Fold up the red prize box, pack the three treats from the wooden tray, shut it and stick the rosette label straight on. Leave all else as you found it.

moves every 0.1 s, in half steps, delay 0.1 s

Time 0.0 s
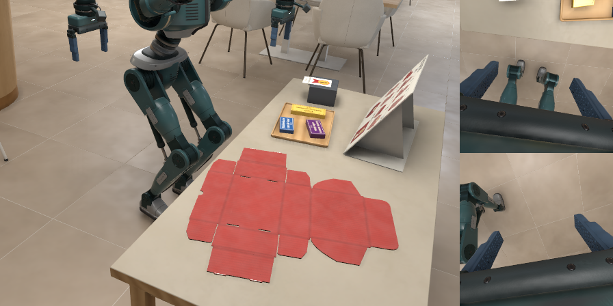C531 R396622589500600500448499414110e468570613 L557628676500600500448500415110e562584750

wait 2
B501498500
B502495500
B504493501
B505491501
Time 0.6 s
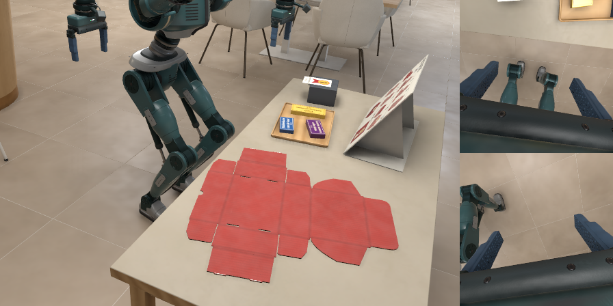C531 R396622587500600499448499414110e468570611 L557628674500600500448500415110e562584748

B506489501
B506486501
B508484502
B509482502
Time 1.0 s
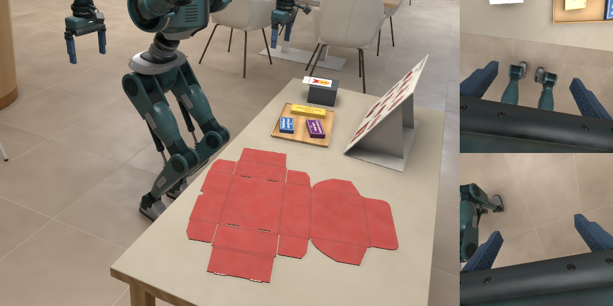C531 R396622580500600499449499414110e468570605 L556628669500600500448500414110e561584743

B510480502
B511478502
B512477502
B512475503
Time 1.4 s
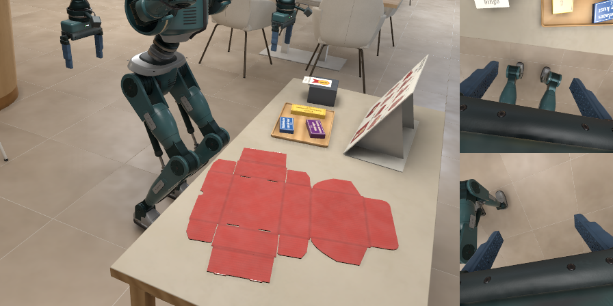C531 R397622570500600499449499414110e468570595 L556628659500600500449500414110e560584733

B513473503
B514471503
B516469503
B516467503
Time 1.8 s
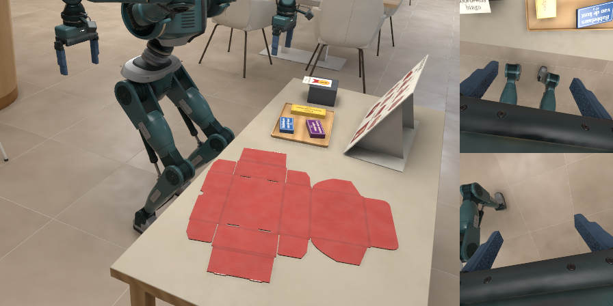C531 R397622556500600499450499413110e468570582 L556628647500600500450500414110e559584721

B517466503
B517465503
B518465504
B519463504
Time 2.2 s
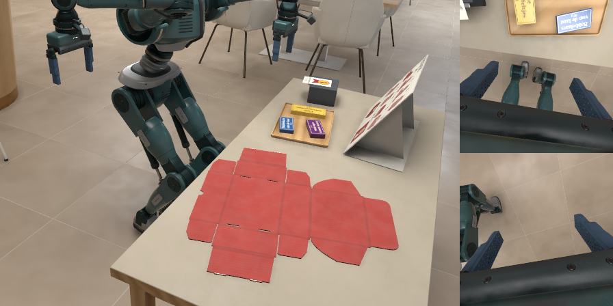C531 R397622539500600499451499413110e468570566 L555628631500600500451500413110e558584705

B519462504
B519461504
B520460504
B520459504
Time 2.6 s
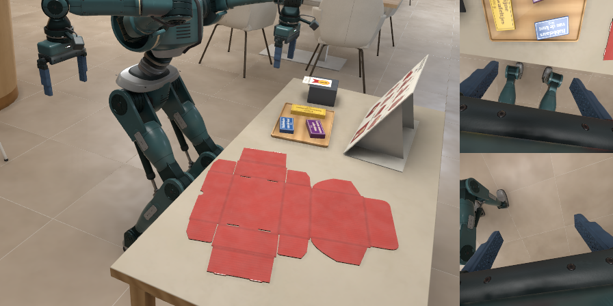C531 R398622522500600499452499412110e468570552 L555628617500600500451500413110e557584693

B521459504
B521459504
B521459504
B520459504
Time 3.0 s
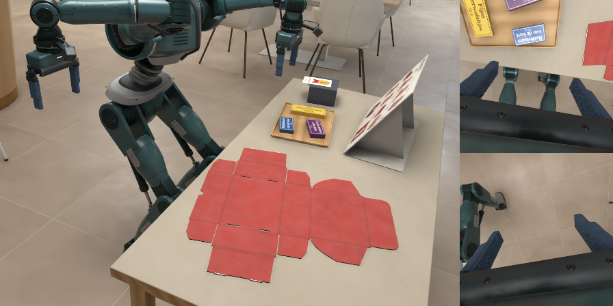C531 R399622502500600499453499412110e469570533 L555628598500600500453500412110e556584675

B520458504
B521458504
B521459504
B521460504
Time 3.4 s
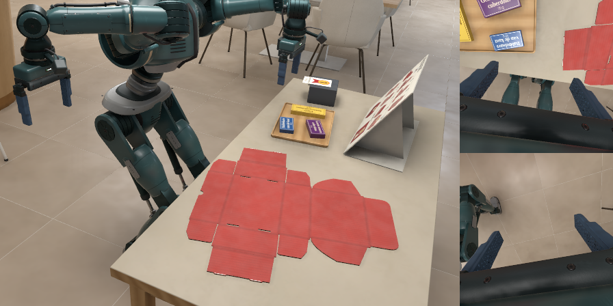C531 R400623480500600500454499411110e470570509 L555628577500600500454500411110e555584652

B520460504
B520460504
B519461504
B519462504
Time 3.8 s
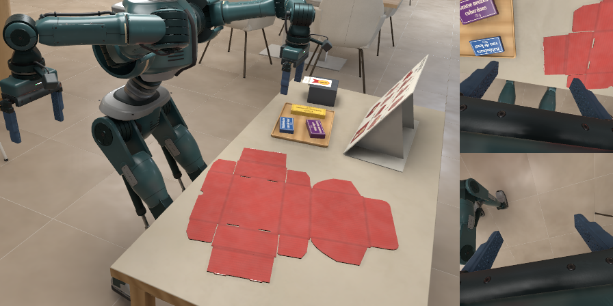C531 R402623460500600500455499411110e471570490 L555628560500600500455500411110e554584634

B519463504
B518464504
B517465503
B516466503
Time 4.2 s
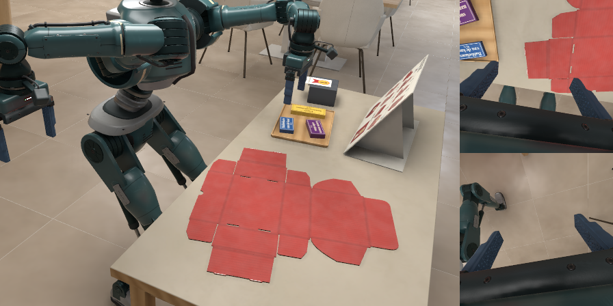C531 R403622443500600500456499410110e472570474 L556628544500600500456500410110e554584618

B516468503
B515470503
B515471503
B514473503
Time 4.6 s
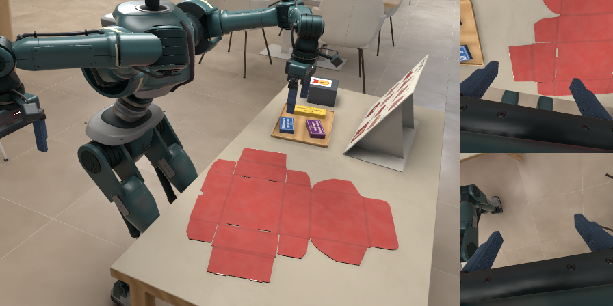C531 R405622428500600499457499410110e474570459 L556628530500600500457500410110e554584604

B513475503
B511477502
B510478502
B510480502
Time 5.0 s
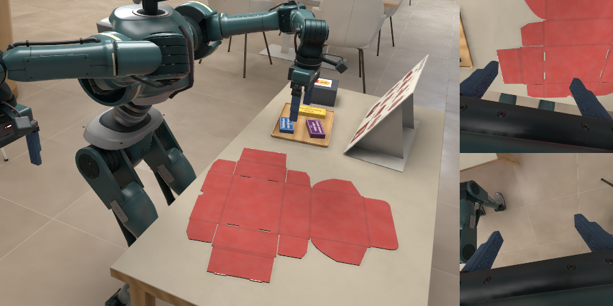C531 R406622417500600499457499410110e474570451 L557628521500600500457500410110e554584596

B509482502
B508485501
B506487501
B505489501
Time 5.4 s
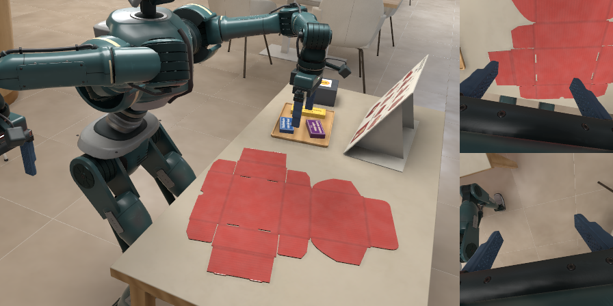C531 R407623409500600500458499409110e475570442 L557628513500600500458500409110e554584588

B504491501
B504494501
B502496501
hold
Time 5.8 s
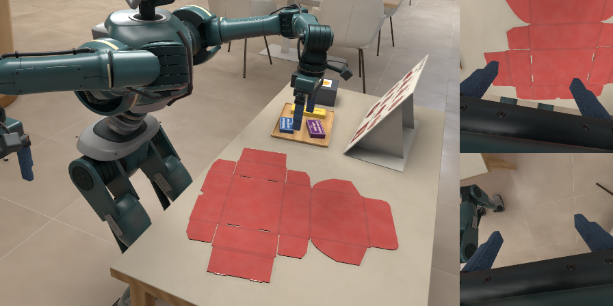C531 R407622405500600500458499409110e476570437 L557628510500600500458500409110e554584584

hold
hold
hold
hold
hold
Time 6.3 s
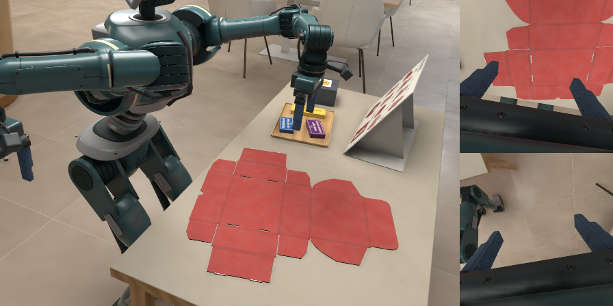C531 R407622405500600499458499409110e476570437 L557628510500600500458500409110e553584584

hold
R502498496
R505492491496498503500
R509486482491494504500e513510505
R516480474488492505500e520518506
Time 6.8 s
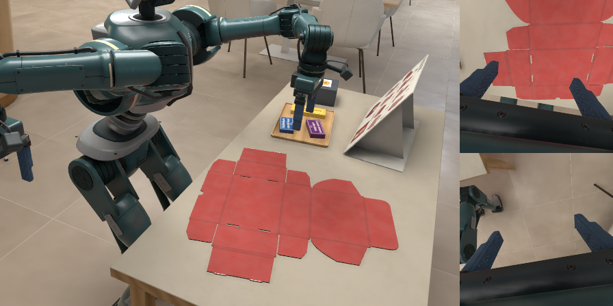C531 R408621403498600496460496408110e477571438 L557628510500600500458500409110e554584584

R524476467487490507500e523522508
R531470462484486510500e528526512
R539464455481482510500e534528518
R551460450478478511500e535534519
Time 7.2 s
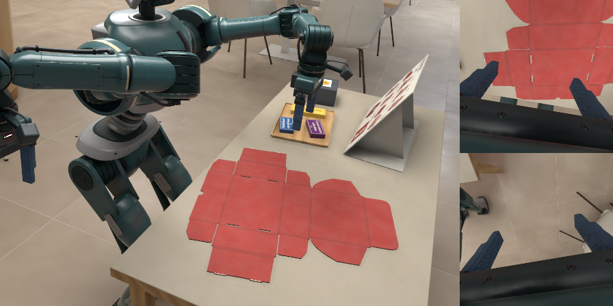C531 R415615395492599485470483406110e483576440 L557628510500600500458500409110e554585584

R566458447476474512500e540542523
R583458444476468512500e541548526
R603460446476462515500e540556528
R623464451476456515500e541566533
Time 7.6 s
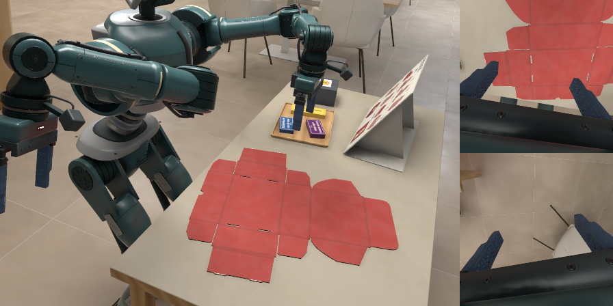C531 R432606384489593466494465406110e491587446 L557628510500600500458500409110e554584584

R645474461479448514500e540570539
R666486472481442515500e538576545
R684502485483436516500e534580552 Le500500500
R699522503487430516500e530586559
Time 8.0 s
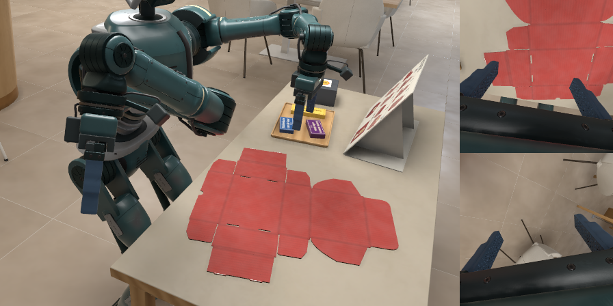C531 R467602377496586450536454419110e499603455 L557628510501600500458500409110e554584584

R707540523491426518500e521586559
R706554533489426521500e511594557
R698564531481426524500e498598551
R676556504464436526500e485594533
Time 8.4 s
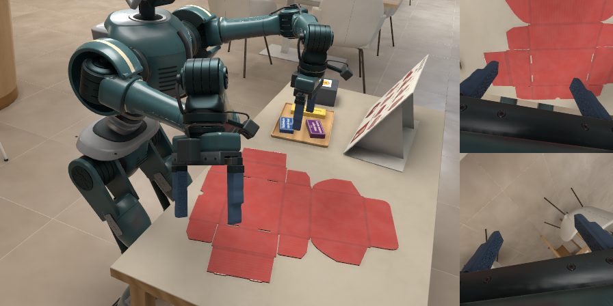C531 R510613383511582444579458454110e502622467 L557628510500600500458500409110e553584584

R637524463446454521500e474580507
R595488430435470516500e467560481
R563458418432480509500e466544466
R547438419429484506500e464536461
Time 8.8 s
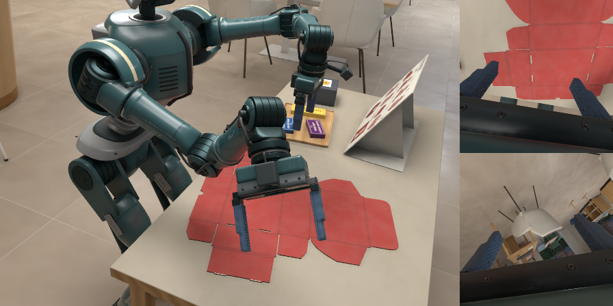C531 R531615374517560421591460490110e497633467 L557628510500600500458500409110e554584584

R543428426430484504500e461530457
R543426439430482504500
R546430454432478505500
R552438471432474505500
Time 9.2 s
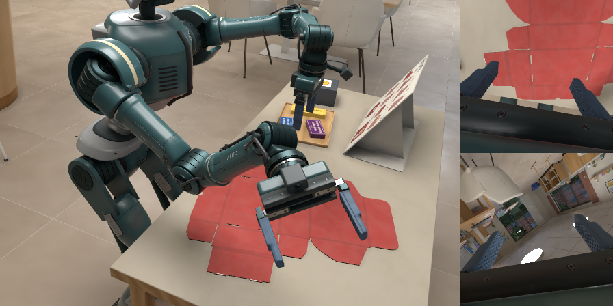C531 R543601360529512405592469524110e488641456 L557628510500600500458500409110e554584584

R557448487435472507500
R560464502439468509500
R560476515443464511500
R559492529444460512500
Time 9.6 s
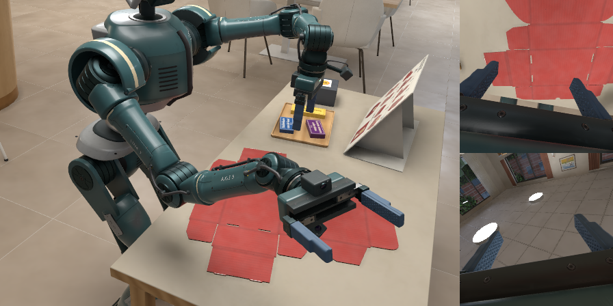C531 R556594360550476417584491553110e479645448 L557628510500600500458500409110e554584584

R557504541447458515500
R558516553449458521500
R558524566447456524500
R559532581444456529500
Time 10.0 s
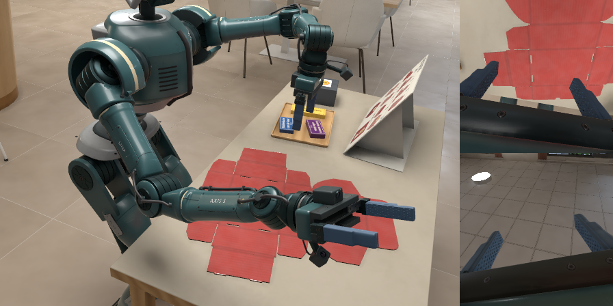C531 R568598370576460448563526573110e469645441 L557628510500600500458500409110e554584584

R564540594436456536500
R563544603428458543500
R557548598425464544500
R547548583426470542500
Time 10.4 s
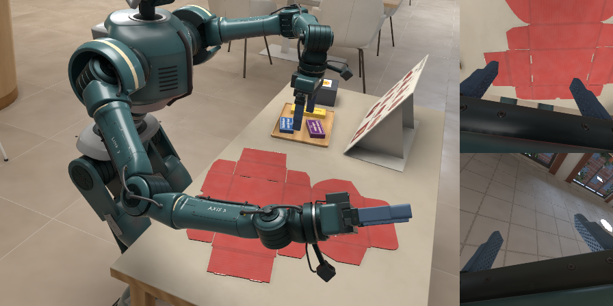C531 R581608391595471491528573562110e466639434 L557628510500600500458500409110e554584584

R536550569429476542500
R524552549431480541500
R513556532435482538500
R504556518441482535500
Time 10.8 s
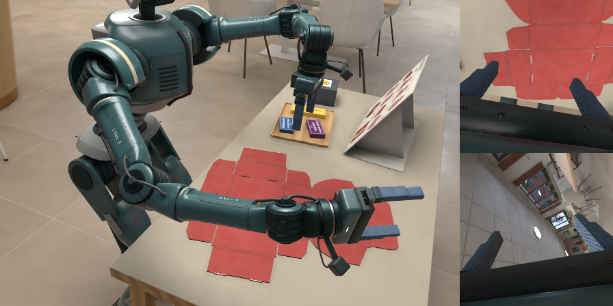C531 R587619402599502514495598520110e467629429 L557628510500600500458500409110e554584584

R495556504447484533500
R488552494451488533500
R482550486456490531500
R479544480462490530500
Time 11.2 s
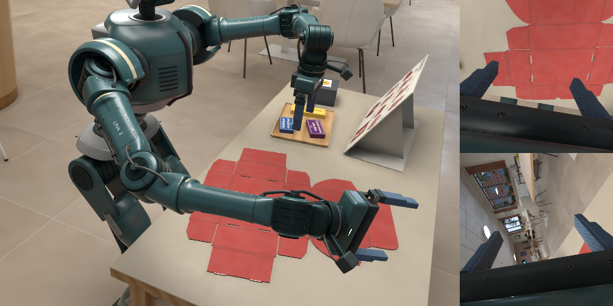C531 R585631401593531517472594483110e468623427 L557628510500600500458500409110e554584584

R476538476466492525500
R476532476473494522500
R478528477476496519500
R480522478480496517500
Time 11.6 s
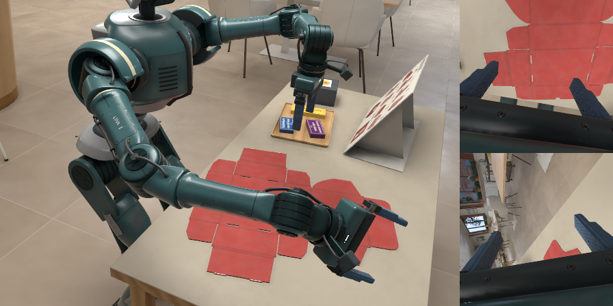C531 R580638396586550513458583462110e468618426 L557628510500600500458500409110e554584584

R482518482484496514500
R487510486490498511500
R493506492495500506500
hold
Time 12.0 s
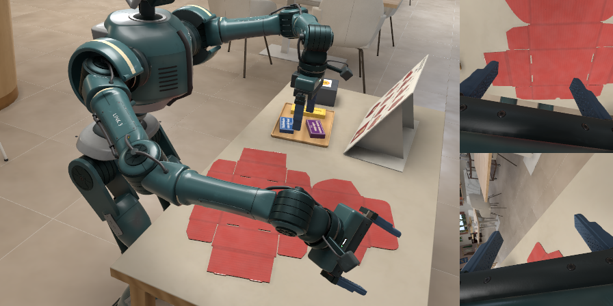C531 R577641393581557510452575455110e468616426 L557628510500600500458500409110e554584584

hold
hold
R481522540492482516488e484492492 L505532516497494501487
R461544579482466531476e476494485 L510564532495488502474
